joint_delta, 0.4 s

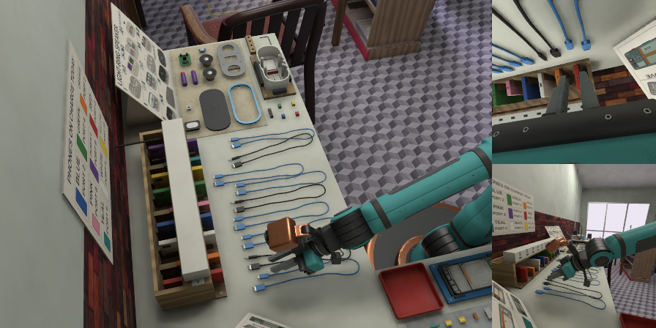R joints 5 -13 126 -28 15 32, 669 -80 924, 79 -19 -59, 23 97 0, 18. Camera 889 310 1964, -21 -55 -81, -92 39 -3

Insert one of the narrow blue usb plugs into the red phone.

R498519514400477607500
